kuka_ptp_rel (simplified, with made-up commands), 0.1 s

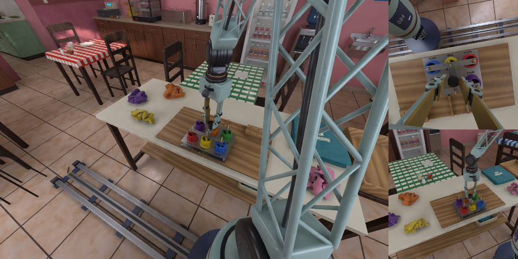R joints 13 20 128 0 32 54, 570 -126 178, 0 0 -100, 92 38 0, 46. Torso joints 67. Base. Head -22 44. Camera 56 179 700, 66 -27 -70, -38 -93 0

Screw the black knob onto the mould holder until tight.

PTP_REL {A1 -0.12, A2 -0.01, A3 -0.02, A4 0.01, A5 0.03, A6 -8.22}
